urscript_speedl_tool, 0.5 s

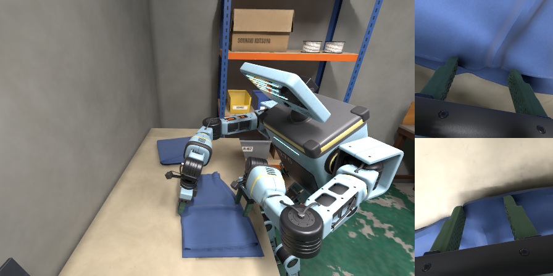R -103 652 643, -26 97 0, -1 -1 100, 52. L 155 652 638, -20 98 -7, -30 0 95, 66. Base. Camera 676, 1 45 89, 100 -1 0

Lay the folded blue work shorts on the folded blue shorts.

speedl(in_tool([-0.001, -0.001, 0.015, 0.00, 0.00, 0.00]), a=5) # right
rq_move(135) # right
speedl(in_tool([-0.007, -0.003, 0.013, 0.00, 0.00, 0.00]), a=5) # left
rq_move(102) # left
set_base([0.000, 0.000, 0.000])
